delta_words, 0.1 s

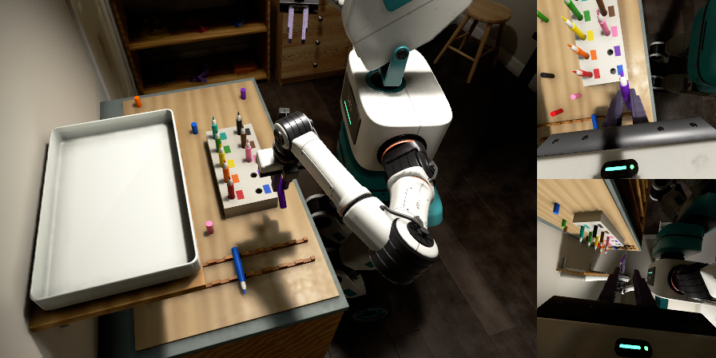R 94 659 1132, -8 37 -92, 100 0 -8, 31. L 33 766 613, -7 97 25, 97 0 26, 17. Base. Camera 929, 0 77 64, 100 0 0

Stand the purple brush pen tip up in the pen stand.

R right 0 L left 15 up 6 away 22 tipaway 9 tipleft 2 close 17
